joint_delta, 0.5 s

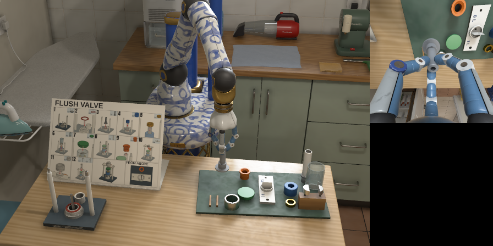R joints -46 21 -19 103 8 57 -37, 445 226 186, 1 1 -100, 50 87 1, 12, tips 0 -11 145, 13 7 146, -14 8 146. Torso joints 577. Base. Camera 1836 308 1102, -85 -13 -51, -14 99 -1

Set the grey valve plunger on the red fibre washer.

R631479472472497552348488t500518489i474489483m526485482 B500500500
